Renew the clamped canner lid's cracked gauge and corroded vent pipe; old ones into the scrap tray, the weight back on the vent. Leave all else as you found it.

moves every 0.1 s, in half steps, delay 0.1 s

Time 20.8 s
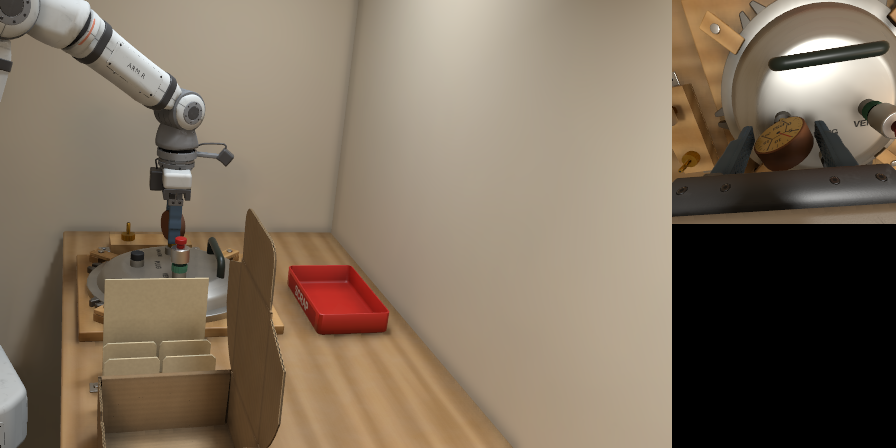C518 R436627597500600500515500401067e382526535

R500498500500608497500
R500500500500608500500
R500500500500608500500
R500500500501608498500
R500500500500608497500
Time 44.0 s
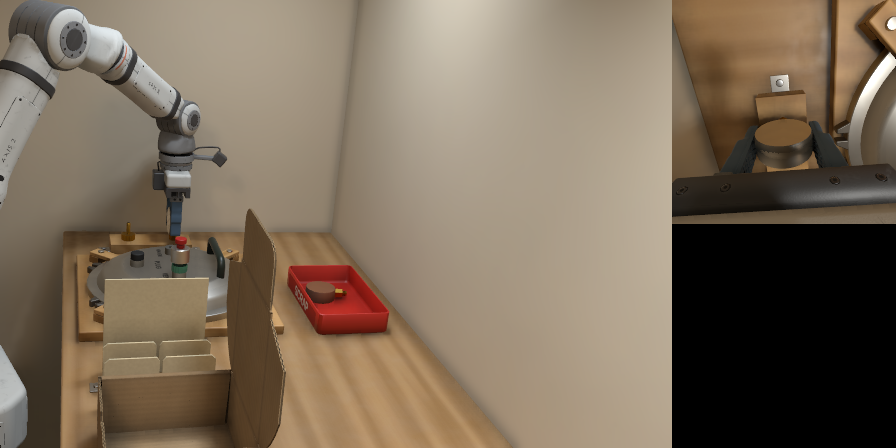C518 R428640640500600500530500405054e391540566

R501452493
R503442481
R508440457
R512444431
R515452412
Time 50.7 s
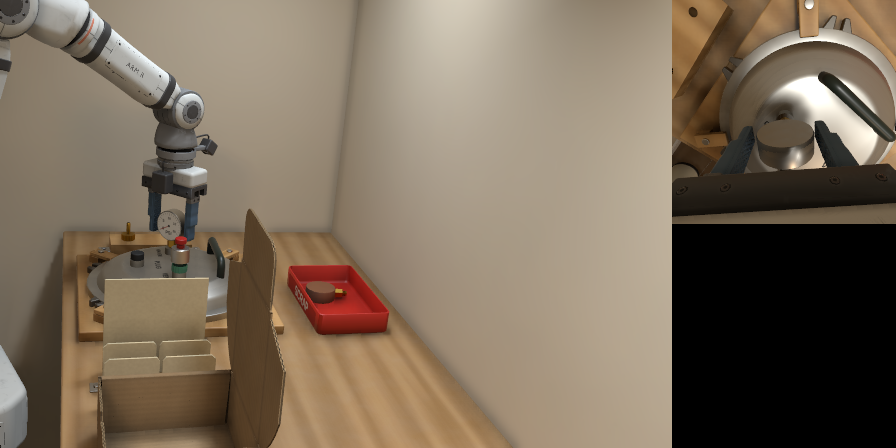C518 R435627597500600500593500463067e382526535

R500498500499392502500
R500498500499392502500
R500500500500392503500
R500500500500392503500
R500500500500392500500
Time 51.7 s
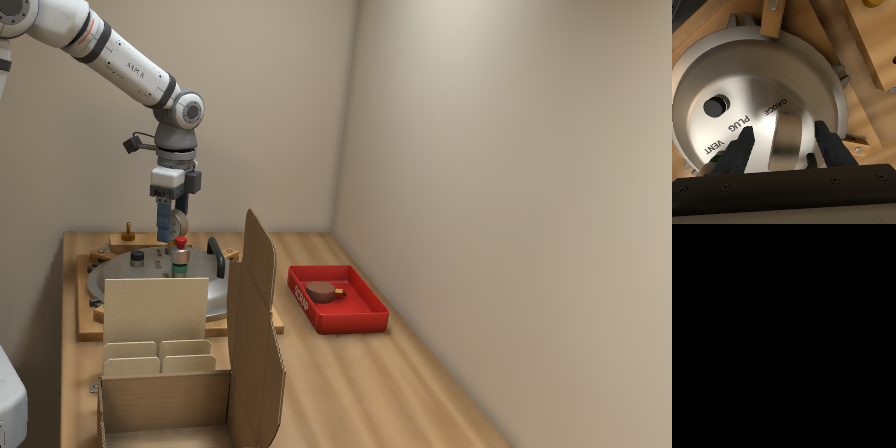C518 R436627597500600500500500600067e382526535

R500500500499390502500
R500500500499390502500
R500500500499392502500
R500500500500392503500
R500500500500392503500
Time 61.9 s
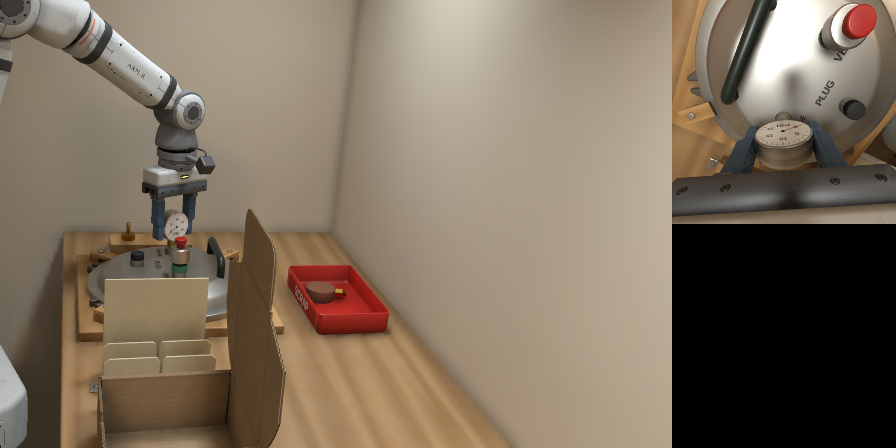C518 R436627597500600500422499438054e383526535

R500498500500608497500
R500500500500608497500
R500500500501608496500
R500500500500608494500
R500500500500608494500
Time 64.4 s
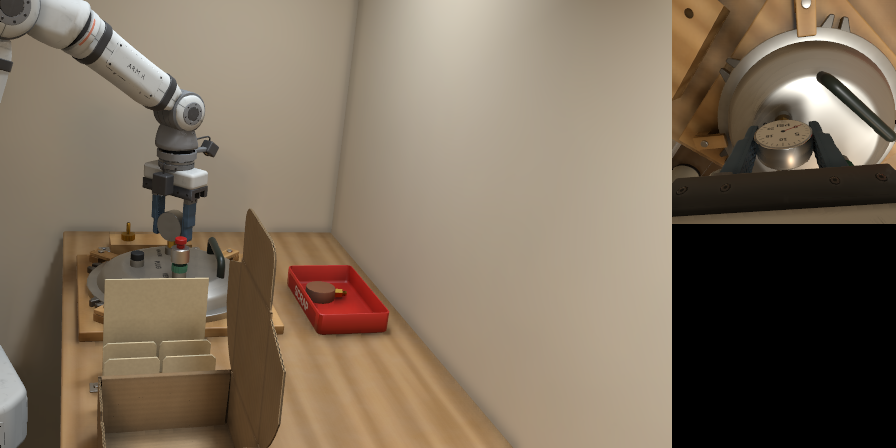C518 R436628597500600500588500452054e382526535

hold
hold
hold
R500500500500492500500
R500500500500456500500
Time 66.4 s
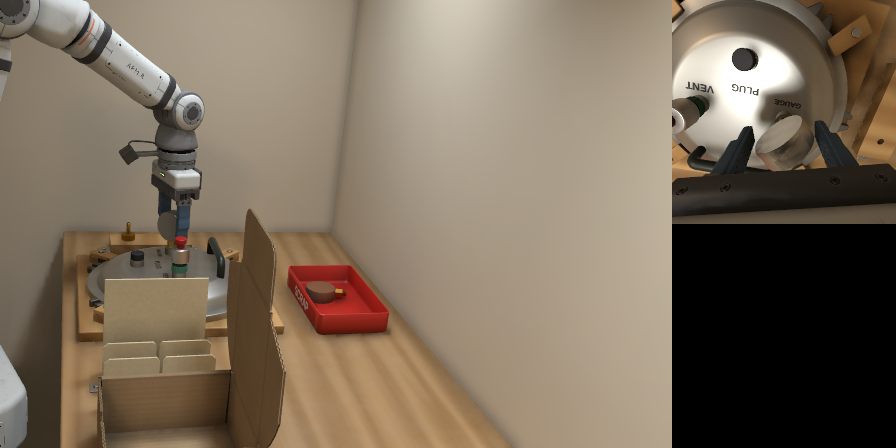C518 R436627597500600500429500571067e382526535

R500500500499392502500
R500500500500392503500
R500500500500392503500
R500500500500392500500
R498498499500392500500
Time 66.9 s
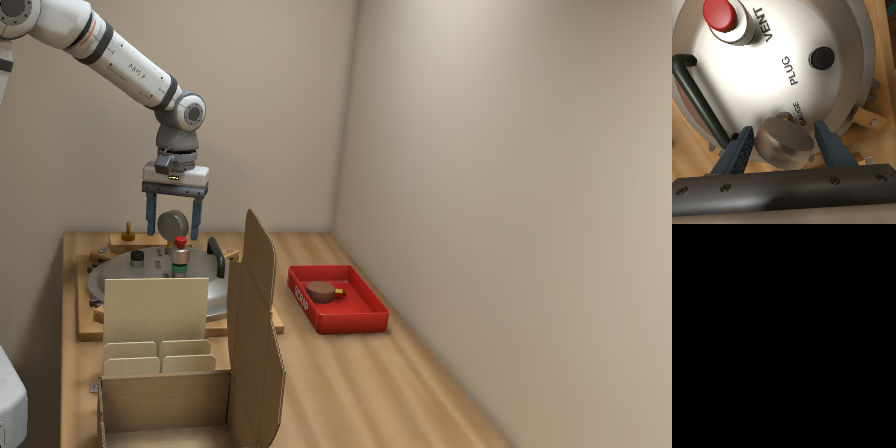C518 R436628597500600500402500481067e383526535

R498498499499392502500
R500500500499392502500
R500500500500398503500
R500500500502434501500
hold
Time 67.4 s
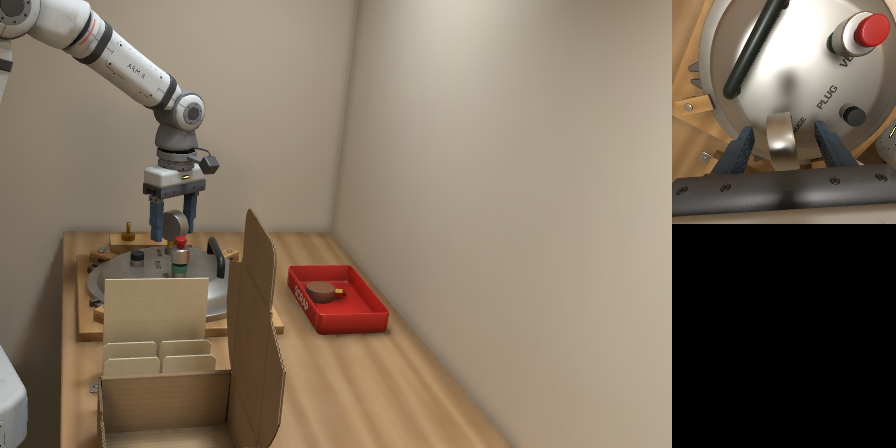C518 R436627597500600500451500413067e383526535

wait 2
R500500500500500500460
R500500500500500500460
R500500500500500500460
R500498500500500500460
R500498500500500500460
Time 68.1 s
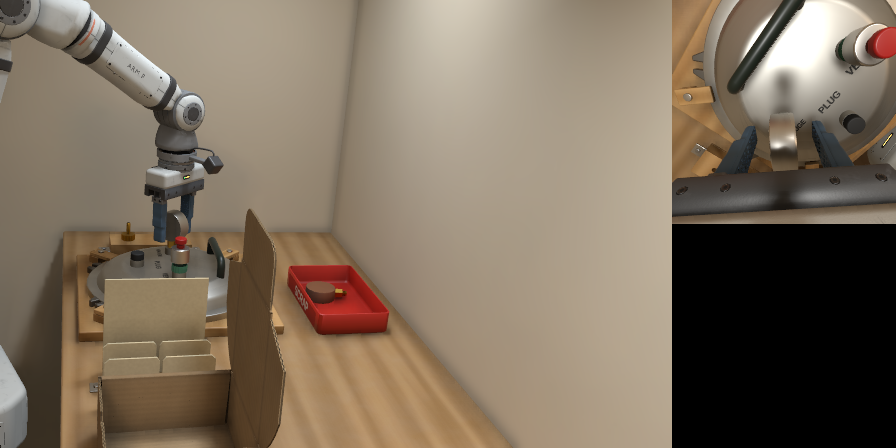C518 R436628597500600500453500412052e382526535

R500500500500500500460
R500500500500500500461
hold
hold
hold
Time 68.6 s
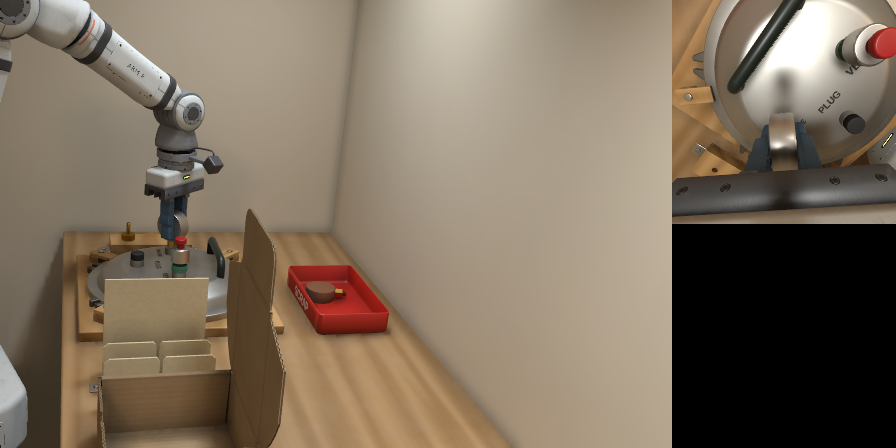C518 R436627597500600501453501412022e382526535

R500500500498524499500
R500500500498568499500
R500500500498600499500
R500500500498610499500
R500500500498610499500
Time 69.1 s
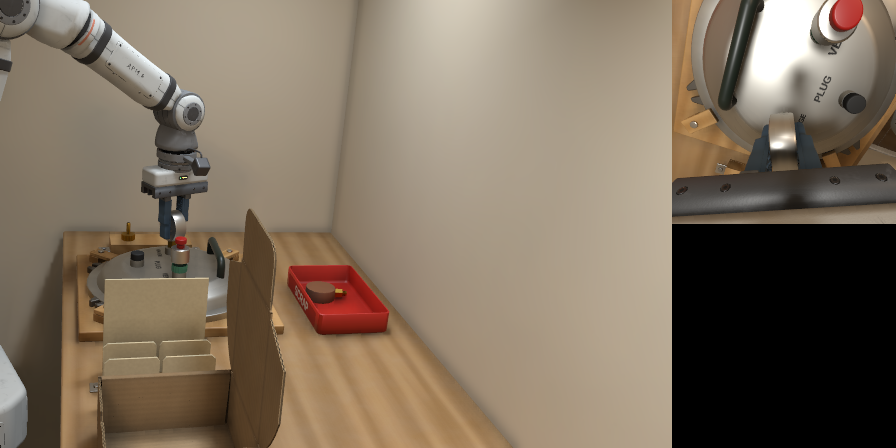C518 R436628597500600501415500447021e382526535

R500500500498610499500
R500500500498612499500
R500500500498612499500
R500500500498612499500
R500500500498612499500
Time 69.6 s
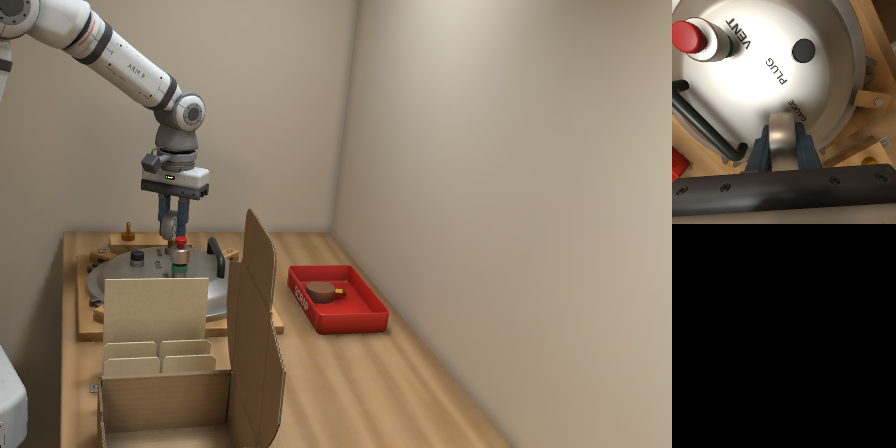C518 R436628597499600501410499543021e382526535

R500500500497612497500
R500500500497610497500
R500500500497610497500
R500500500497612497500
R500500500497612497500
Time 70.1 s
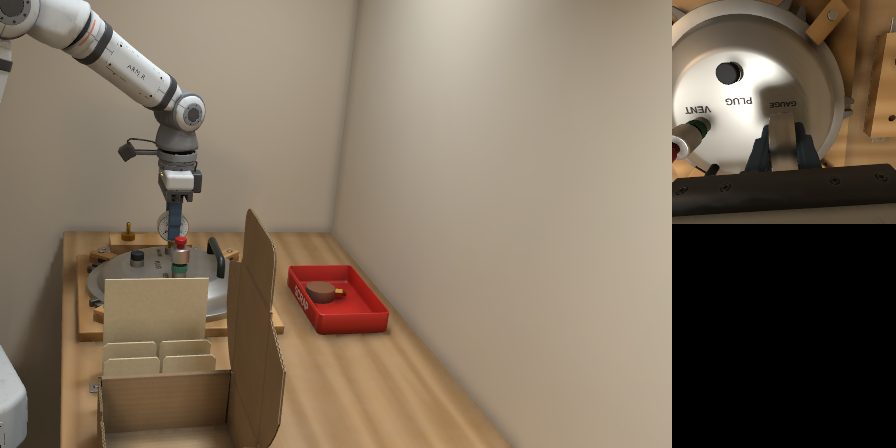C518 R436628597499600501488499599021e382526535

R500500500497612497500
R501500498497610497500
R501500498497610497500
R501500498497600497500
R501500498497582497500
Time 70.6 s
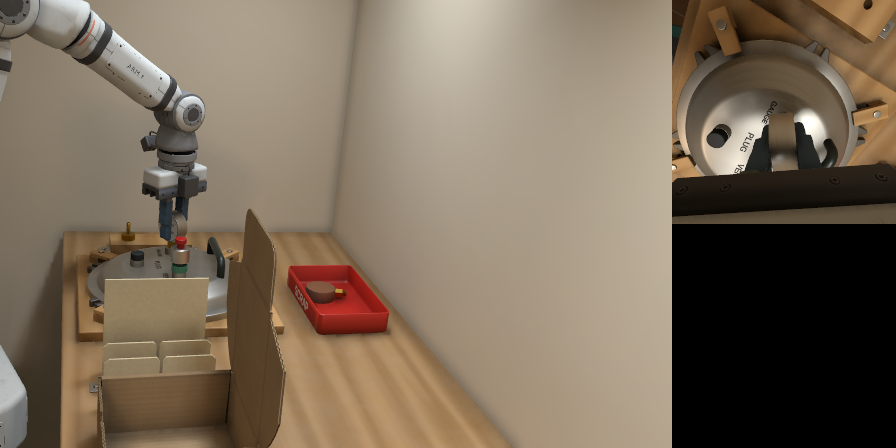C518 R436628597499600502571499571021e382526535

R501500498496566499500
R501500498496562499500
R500500500496548499500
R500500500497526500500
hold
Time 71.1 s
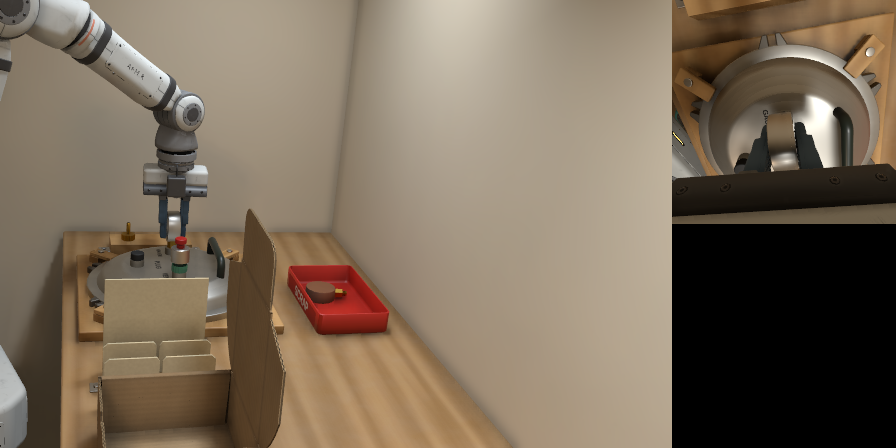C518 R436628597500600500598500520023e382526535

hold
R500500500500508500525
hold
hold
hold
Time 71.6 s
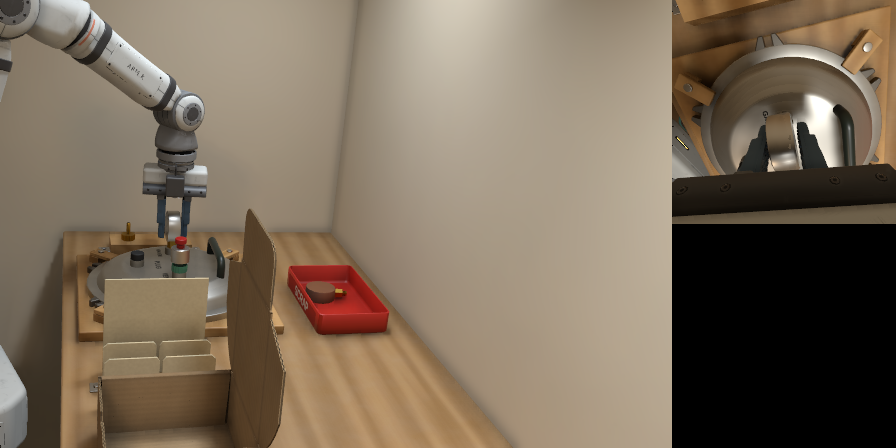C518 R436628597500600500599500517037e382526535

hold
hold
hold
hold
R500466500500500500504
R501434498500502500500
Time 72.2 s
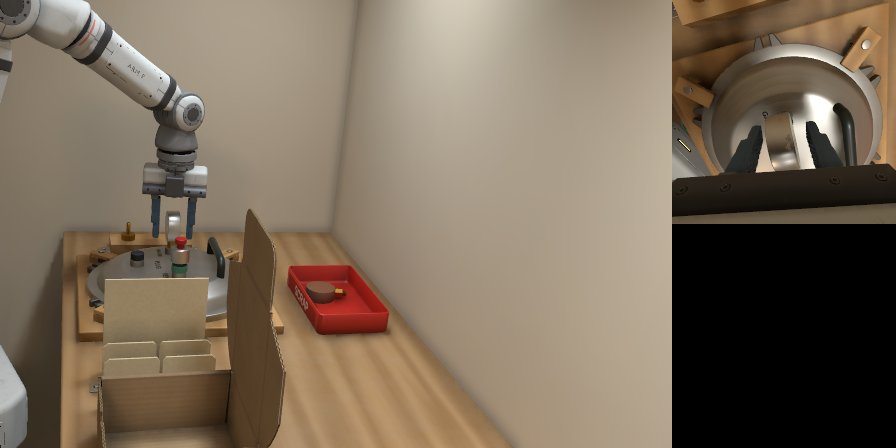C518 R436627597500600500599500515048e382526534

R500418487507508498500
R501424477514514496500
R502446467520522496500
R503474460522526496500
R504490459524528494500
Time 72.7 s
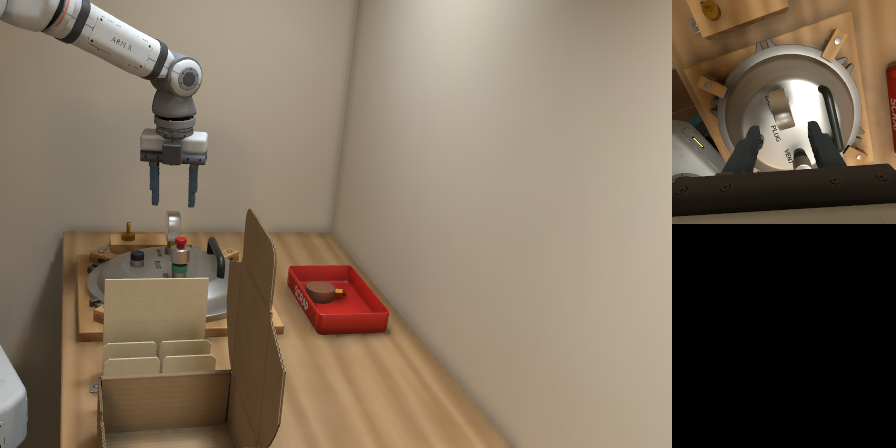C518 R436610592503599511600497503052e372523522

R504494459525528493500
R504494459525528493500
R505494457525528493500
R504494456526528494500
R504494456526528494500
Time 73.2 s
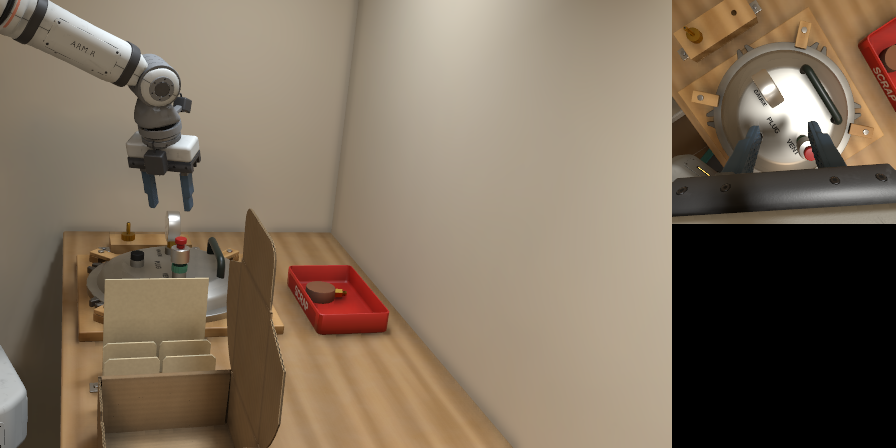C518 R438608581514594532597493476052e357523510

R507494456524528494500
R505494457524528494500
R507496458525528493500
R507502461525526493500
R512522474521522494500
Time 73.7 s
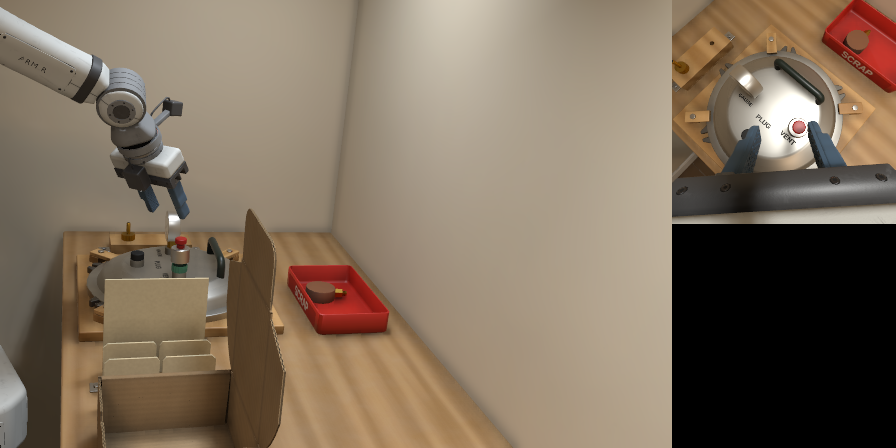C518 R440607569530583547587497451052e342526506

R515538486515516497500
R511532496507510498500
R504512498
hold
hold
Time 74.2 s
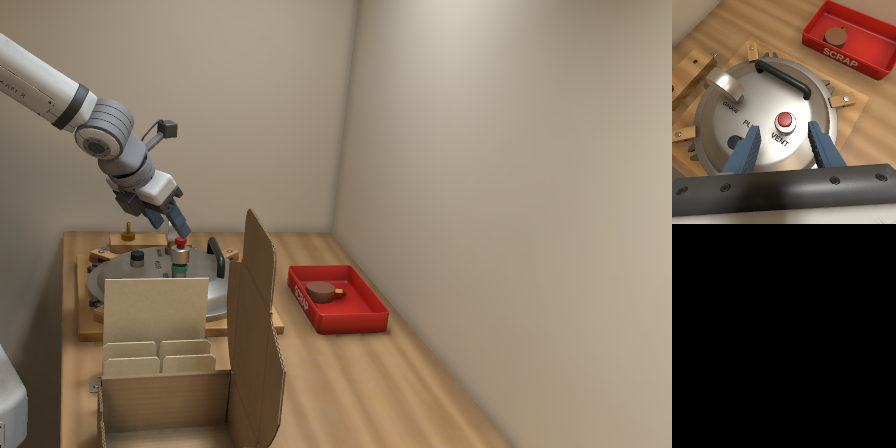C518 R442613566537578551581500442052e343526507

R508524509
R514548517
R516556519
R511544515
R506530511
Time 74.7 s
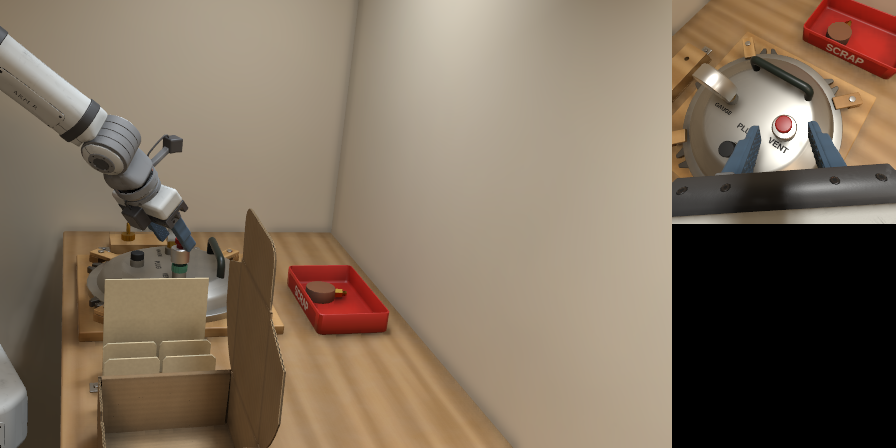C518 R445621569536578551581500442052e353524511

R505522507
R503512503
R500504500
hold
hold
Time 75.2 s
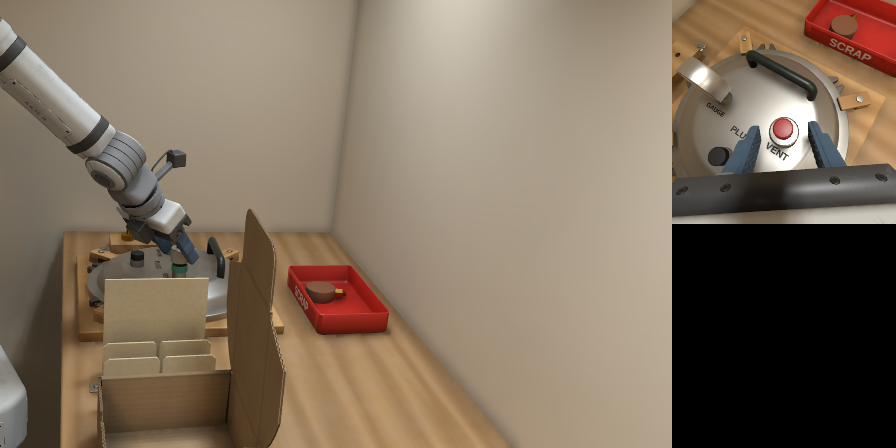C518 R446626571537578551581499442052e356523512

hold
R501498498
hold
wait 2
R500500500502500501460
R500500500502500501460
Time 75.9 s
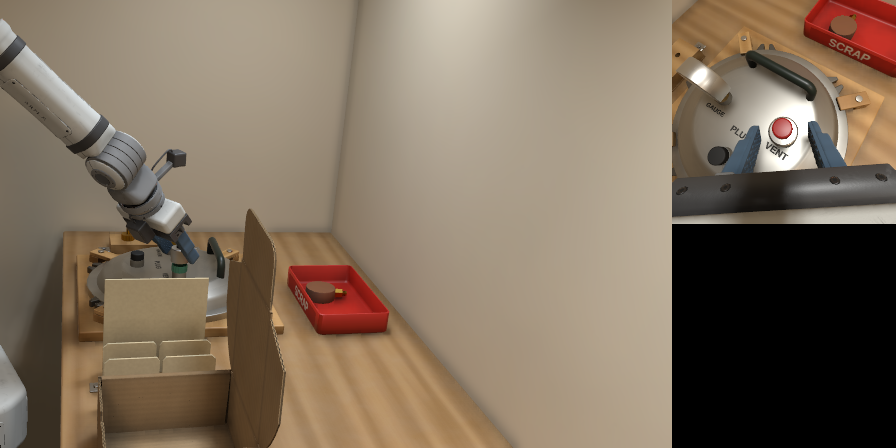C518 R446625571537578551581500442052e356523512

R500500500500500500460
R498500499500500500460
hold
R500500500
hold
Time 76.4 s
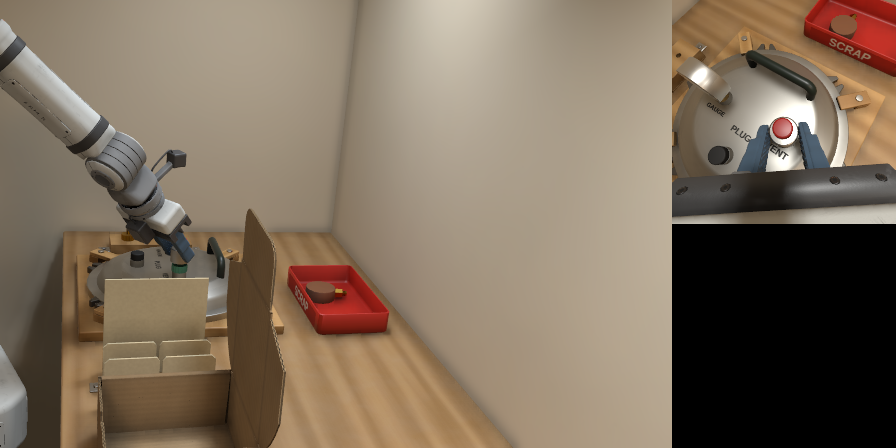C518 R446625570536578551581500442031e356523512

hold
R500486500
R500472500
R500458500
R500450506498498499500
R495440524500494500500
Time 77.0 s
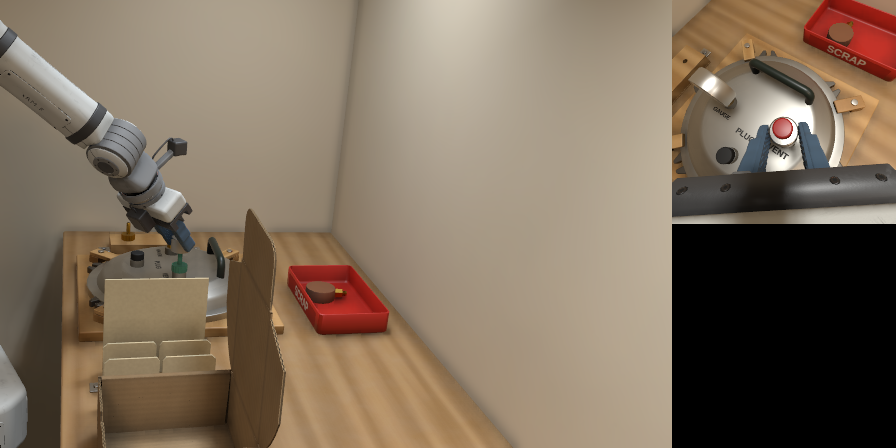C518 R445618571536578551582500442031e351524510

R489438549500488500500
R482456579500480500500
R478480602501474498500
R474494612503472500500
R473498614502472501500
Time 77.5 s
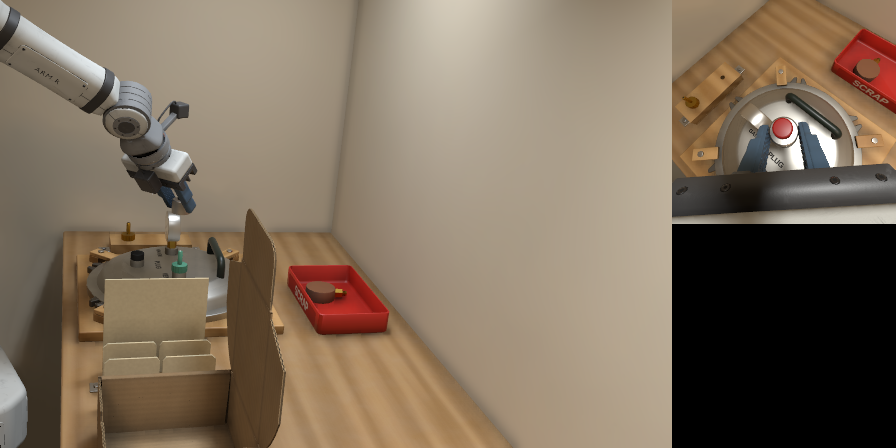C518 R440608592527578557591500458031e357523509

R473500614502472501500
R473502614501472498500
R473508614503472500500
R473516611502472501500
R475534605502472501500
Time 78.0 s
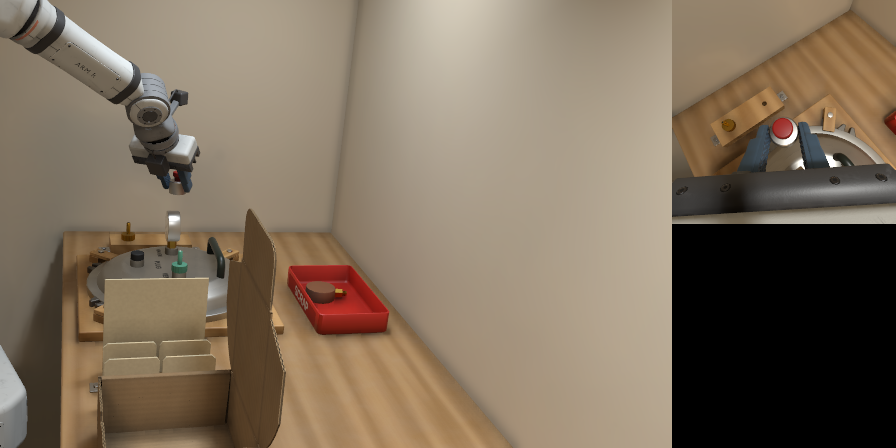C518 R433610621512578561598500481031e372523523

R477552597501474498500
R480574578503480500500
R486590559502484501500
R491594535
R494588519500496500500
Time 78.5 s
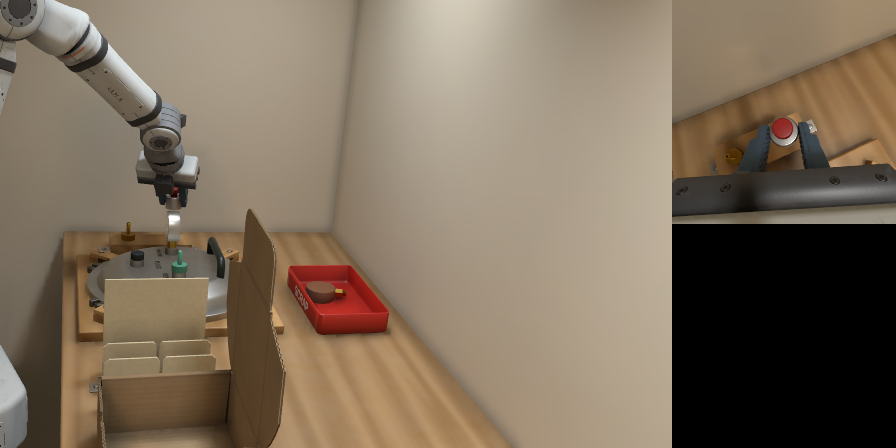C518 R428629640501578563600500498031e385528542

R498570506
R500550500
R501534498
R498524499
R500512500
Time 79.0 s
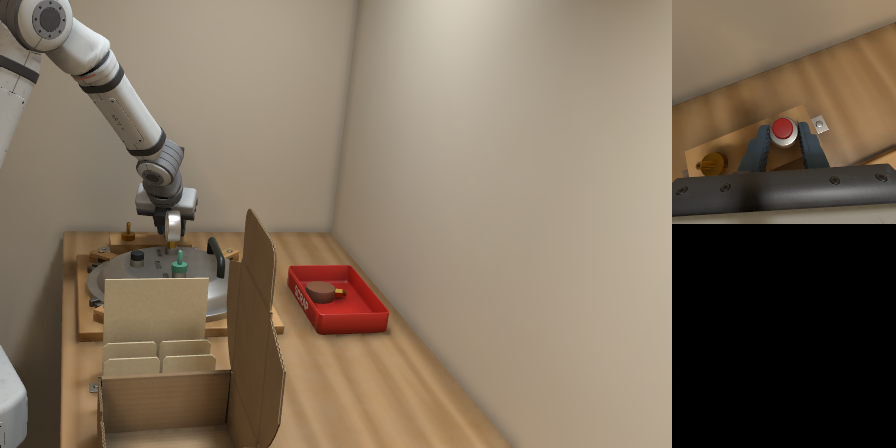C518 R428642641501578562600500498031e390532550

hold
R500504500500498500500
hold
hold
R500504500500500500517
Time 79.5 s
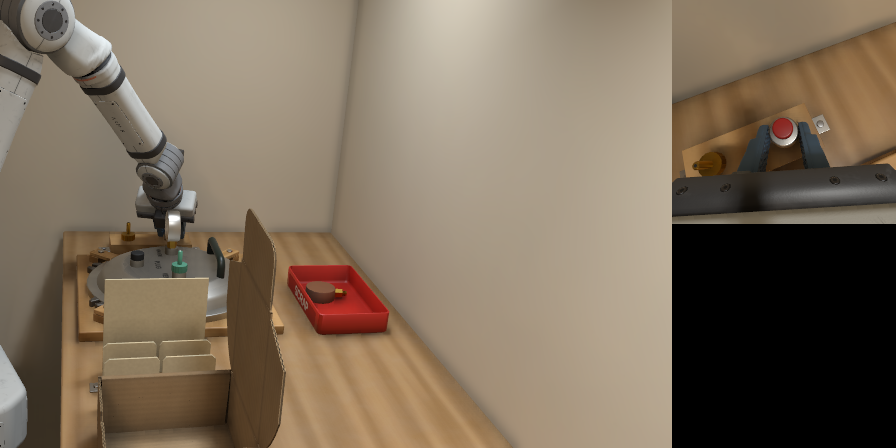C518 R428642641501578563600500499031e390532550

hold
hold
hold
hold
hold
R500468494
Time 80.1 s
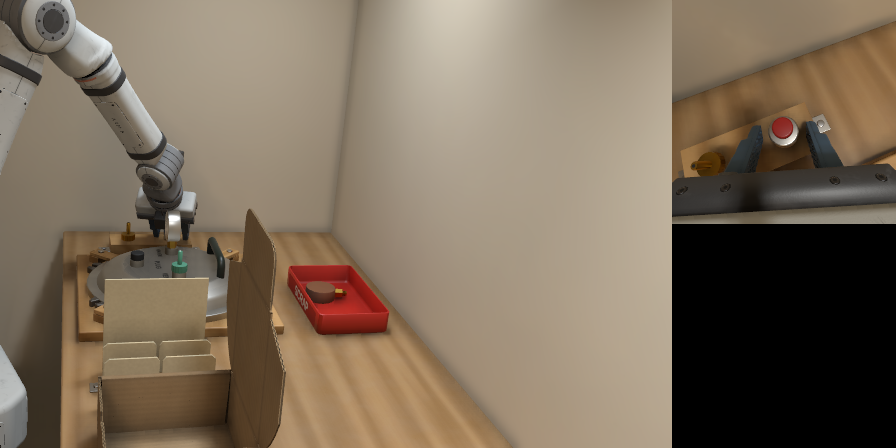C518 R428643641501578563600500499048e390532550

R500434487
R504408477497504500500
R506404468493508502500
R512406450489512504500
R516416429483518507500
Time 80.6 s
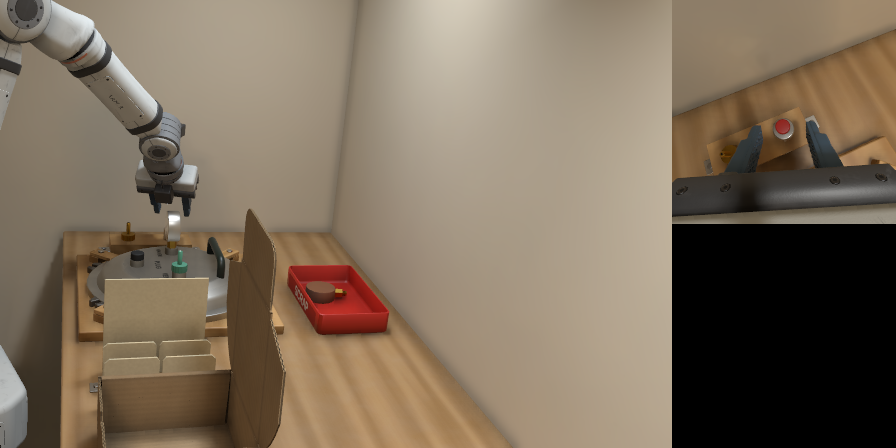C518 R429624636502579561600501496048e381526535

R521438415479524509500
R525460410475528510500
R523478409474528509500
R523490409474528509500
R522498411474528512500
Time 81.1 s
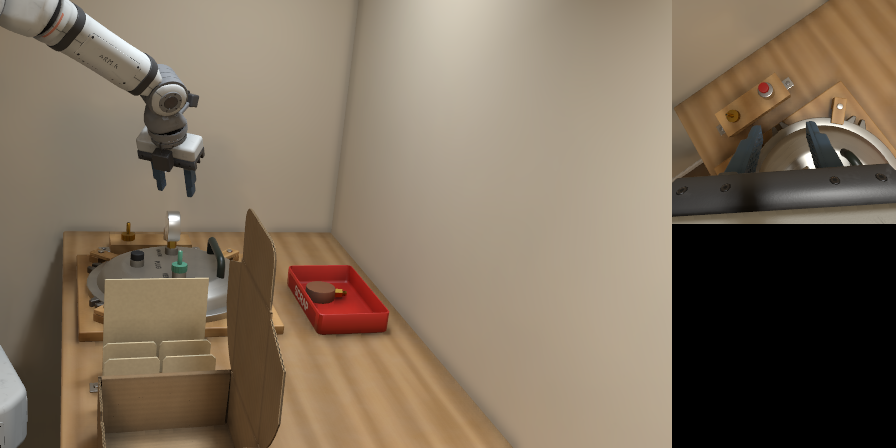C518 R434611613507590543596505474048e373523523

R522502411474528512500
R522504411472528511500
R520504409474528509500
R519504411475528510500
R519506411474528512500
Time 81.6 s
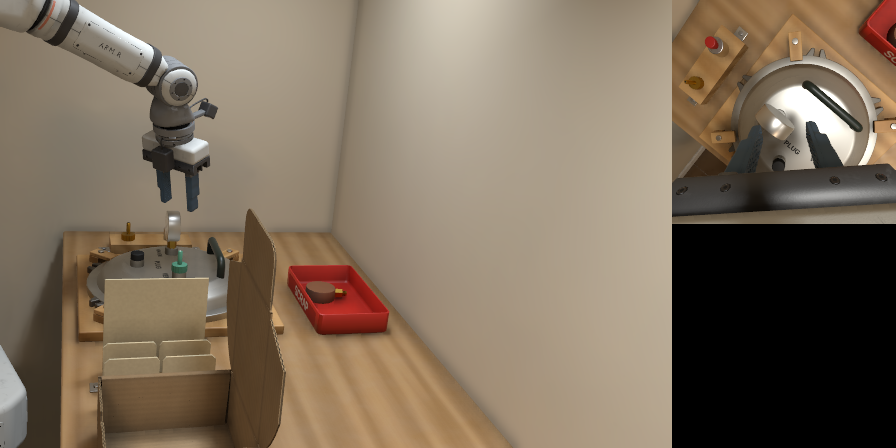C518 R440611590506598520586505449048e371523520

R518520412474528512500
R517538419475526510500
R512560444483516507500
R505574470490508505500
R501570490
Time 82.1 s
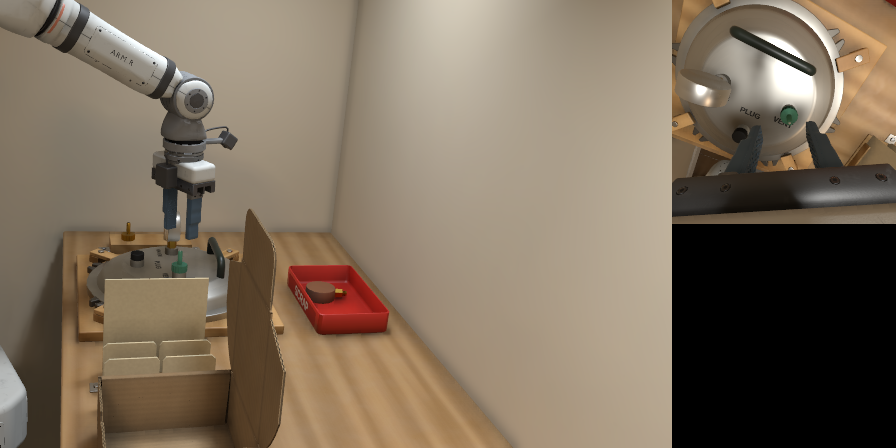C518 R444618572501600502574501433048e374523522

R500554497
R498536499
R500524500
R500512500
hold
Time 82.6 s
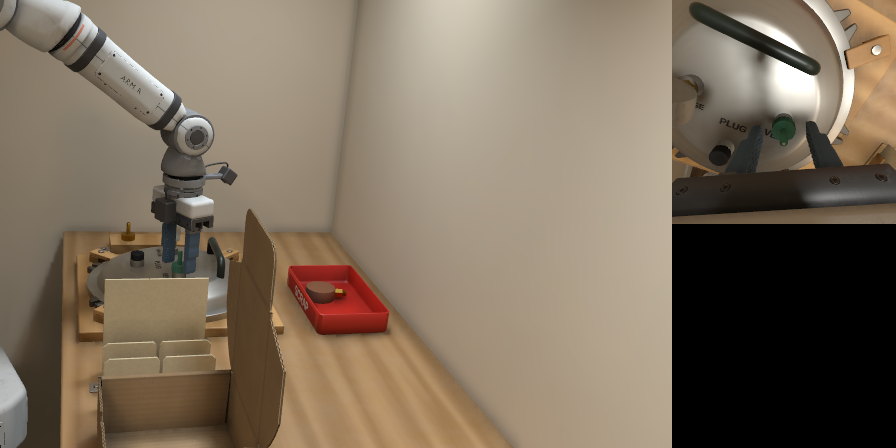C518 R444632570500600500573500432048e380524526

hold
hold
R502500501
hold
R502500501
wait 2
R500500500500500500460
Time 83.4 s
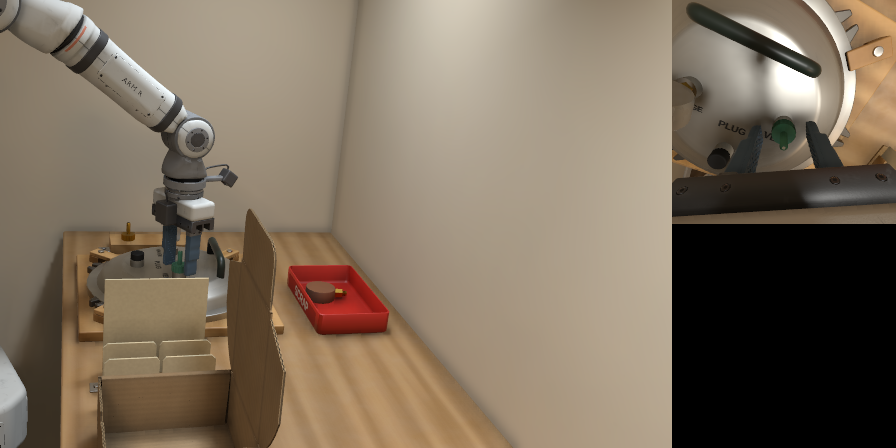C518 R445632570500600500573500432048e380524526

R500500500500500500460
R500500500500500500460
R500500500500500500462
hold
hold
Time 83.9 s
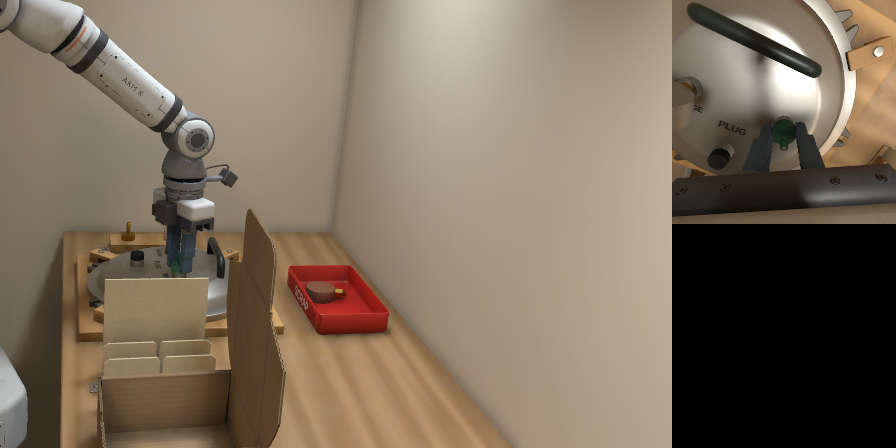C518 R445632571500600500573500432025e380524526

R500498500500494500500
R500498500500458500500
R500498500500416500500
R500498500500394500500
R500498500502392501500
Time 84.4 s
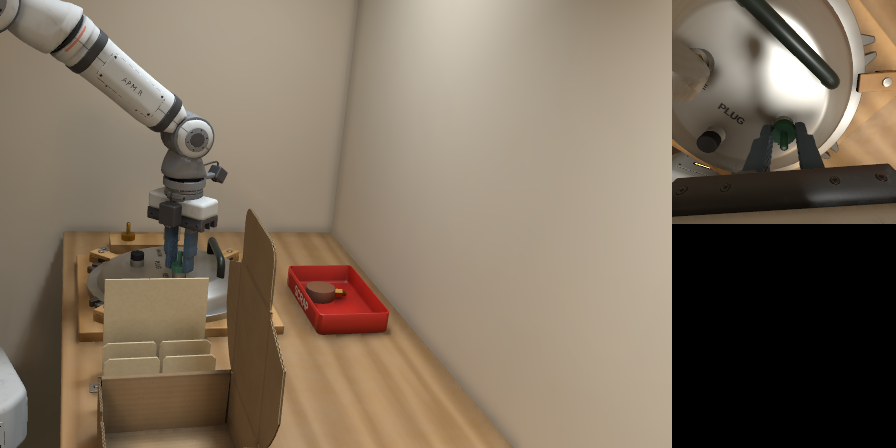C518 R445632570500600500597500474024e380524526

R500498500500392503500
R500498500500392503500
R500498500500392503500
R500498500500392503500
R497498500499392502500
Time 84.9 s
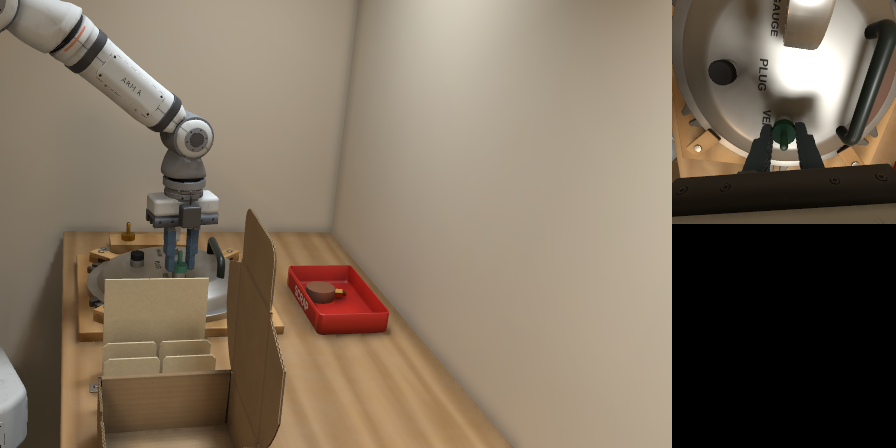C518 R445632571501600501576499565024e380524526

R497498500499392502500
R497498500497392503500
R498498499497392503500
R498498499499392504500
R498498499499392504500
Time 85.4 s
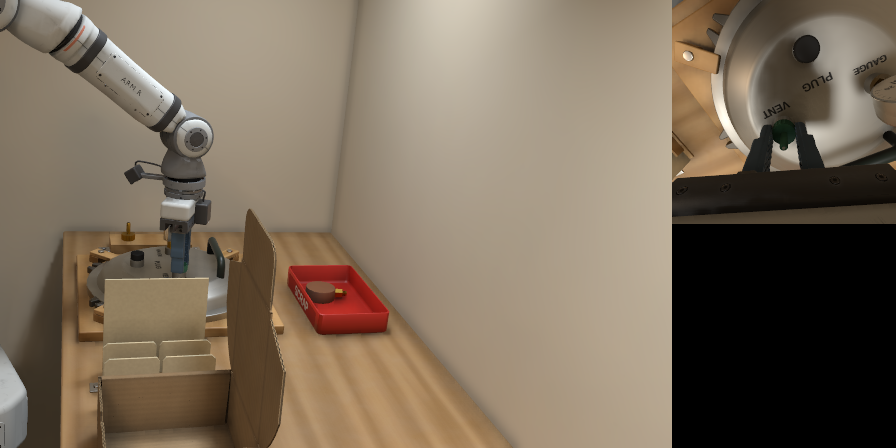C518 R445632571500600501488499599024e380524526

R498498499499392502500
R498498499499392502500
R498498499499392502500
R498498499499392502500
R498498499500392503500
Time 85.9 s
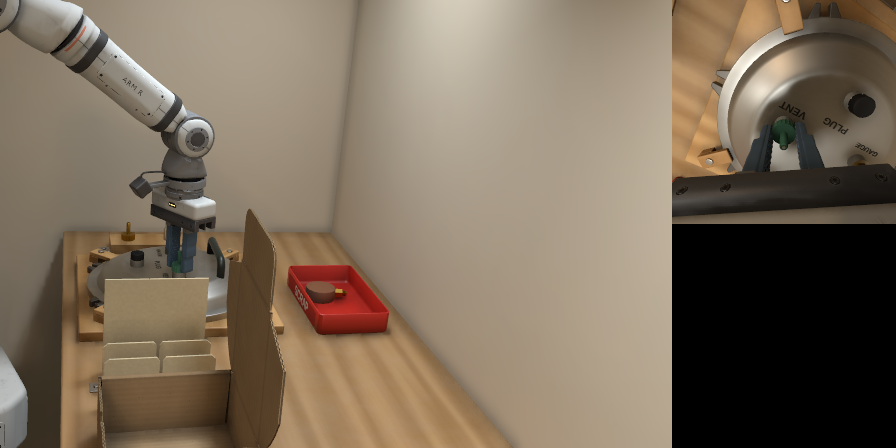C518 R445632571500600500411500546024e380524526

R498498499500392503500
R498498499500392503500
R498498499499392502500
R498498499499392502500
R498498499500392503500
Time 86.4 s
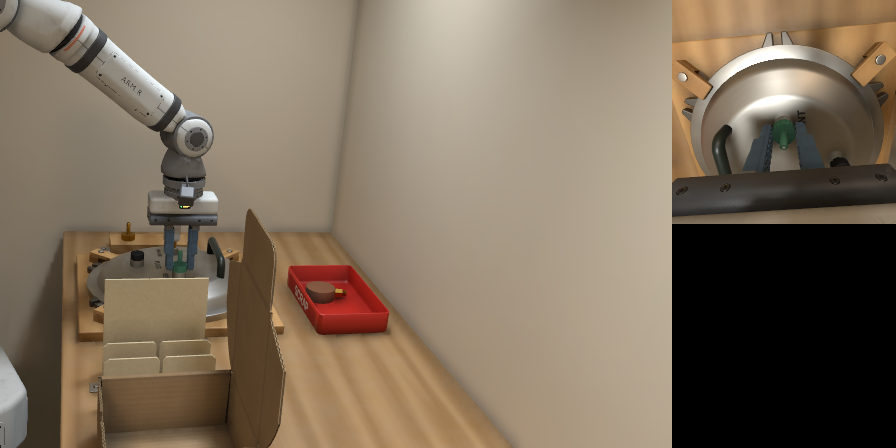C518 R445632571501600500408501461024e380524526

R498498499500392503500
R498498499499392502500
R498498499499392502500
R498498499497392503500
R500498500497392503500
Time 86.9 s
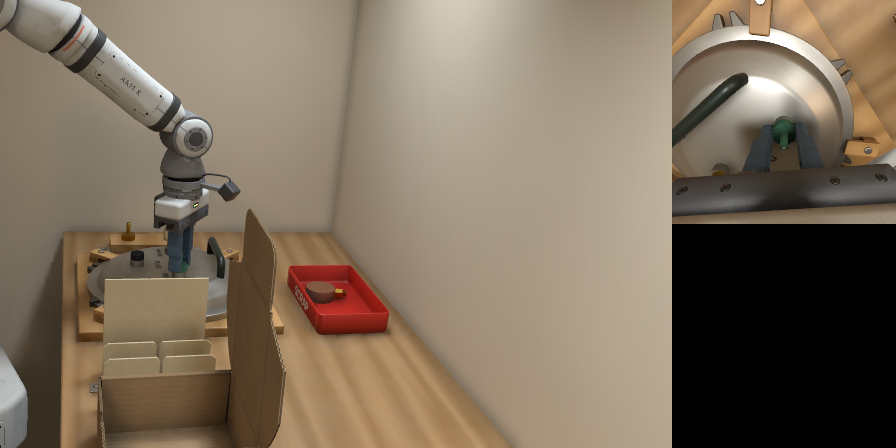C518 R445632571500600501491501400024e380524525

R500498500499400502500
R500498500499436502500
R500498500500474500500
hold
hold
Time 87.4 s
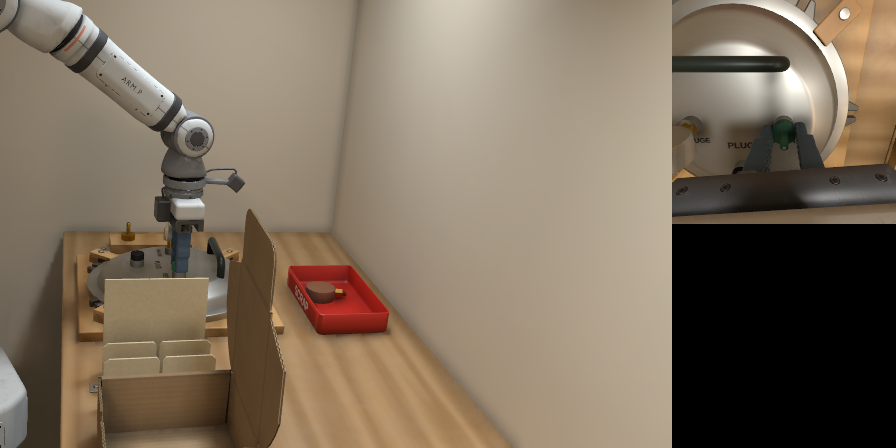C518 R445632571500600500538500408024e380524526

hold
hold
hold
hold
hold
R500498500500500500510
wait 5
R500500500500524500500
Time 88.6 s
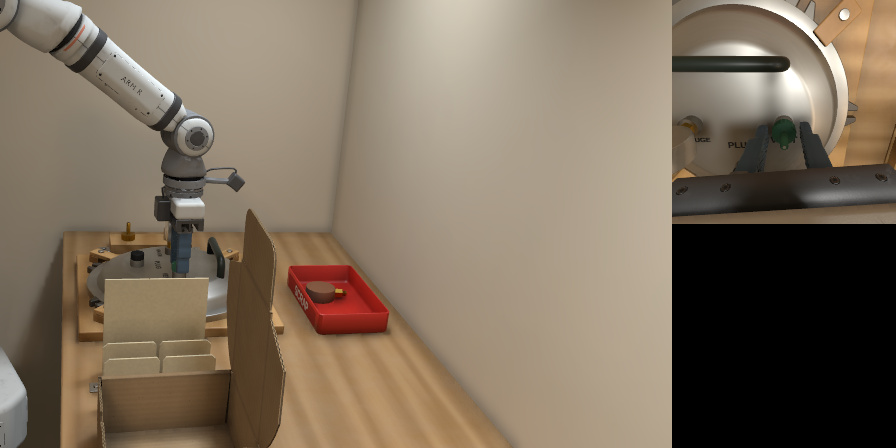C518 R445631571500600500538500408034e380524526

R500498500498566499500
R500498500498598499500
R500500500501610498500
R498500499501610498500
R498500499498610499500
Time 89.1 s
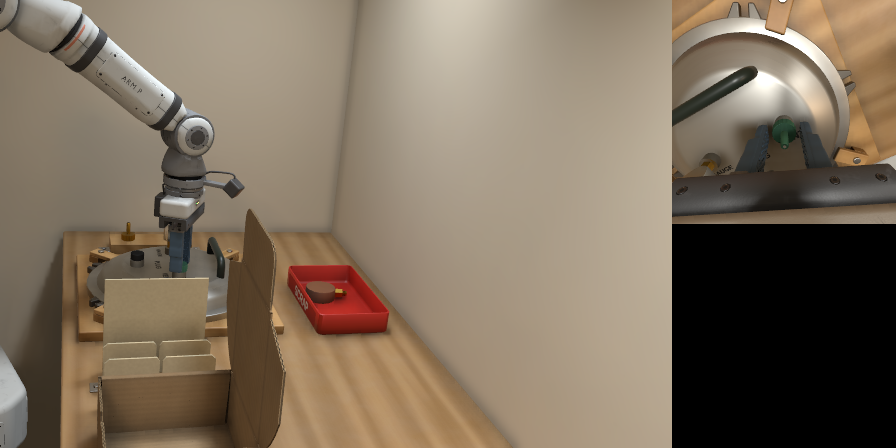C518 R445631571500600500479500402034e380524526

R500500500498610499500
R502500501500610500500
R500500500501610498500
R500500500500612497500
R500500500498612499500
